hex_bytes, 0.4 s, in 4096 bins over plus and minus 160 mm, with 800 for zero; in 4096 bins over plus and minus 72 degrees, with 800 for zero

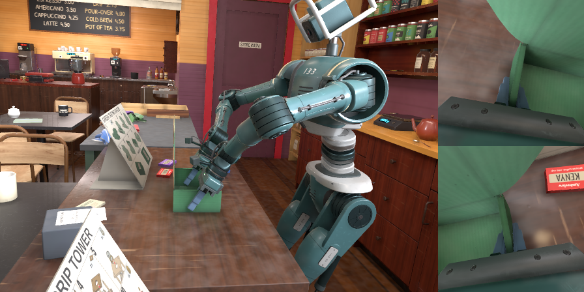R -97 438 1208, -53 85 -6, -12 0 99, 9. L -62 438 985, -53 85 -7, -13 0 99, 9. Base. Camera 462, 1 24 97, 100 -6 0

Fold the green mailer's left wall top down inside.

800800800800800800ED8800800800800800800ED994D5AD803
